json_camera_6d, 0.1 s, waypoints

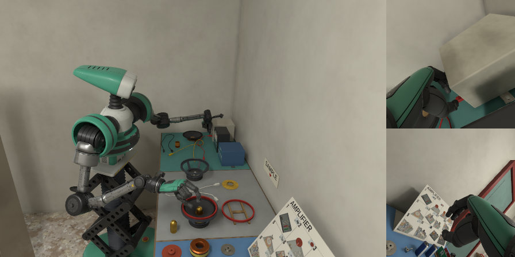R 3 284 1009, 67 73 -8, 66 -65 -38, 29, tips 15 25 124, 23 68 125, 6 69 126, -10 40 66, -21 39 59. L 130 25 2056, 9 88 47, 8 46 -88, 21, tips 14 -28 124, 23 -65 125, 6 -65 125, -10 -41 61, -21 -39 55. Base. Camera 886, 2 -92 -38
{"right": {"position": [0.003, 0.284, 1.009], "rotation": [0.332, -0.200, 0.922, 0.661, -0.648, -0.379], "gripper": 0.029, "thumb": [0.015, 0.025, 0.124], "index": [0.023, 0.068, 0.125], "middle": [0.006, 0.069, 0.126], "ring": [-0.010, 0.040, 0.066], "little": [-0.021, 0.039, 0.059]}, "left": {"position": [0.130, 0.025, 2.056], "rotation": [0.993, -0.117, 0.034, 0.084, 0.460, -0.884], "gripper": 0.021, "thumb": [0.014, -0.028, 0.124], "index": [0.023, -0.065, 0.125], "middle": [0.006, -0.065, 0.125], "ring": [-0.010, -0.041, 0.061], "little": [-0.021, -0.039, 0.055]}, "base": [0.000, 0.000, 0.000]}

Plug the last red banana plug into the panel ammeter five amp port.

{"right": {"position": [0.003, 0.284, 1.009], "rotation": [0.332, -0.200, 0.922, 0.661, -0.648, -0.379], "gripper": 0.029, "thumb": [0.015, 0.025, 0.124], "index": [0.023, 0.069, 0.125], "middle": [0.006, 0.069, 0.126], "ring": [-0.010, 0.040, 0.066], "little": [-0.021, 0.039, 0.060]}, "left": {"position": [0.125, 0.013, 2.048], "rotation": [0.991, -0.124, 0.051, 0.103, 0.461, -0.881], "gripper": 0.022, "thumb": [0.014, -0.028, 0.124], "index": [0.023, -0.065, 0.126], "middle": [0.006, -0.066, 0.125], "ring": [-0.010, -0.041, 0.061], "little": [-0.021, -0.040, 0.058]}, "base": [0.000, 0.000, 0.000]}
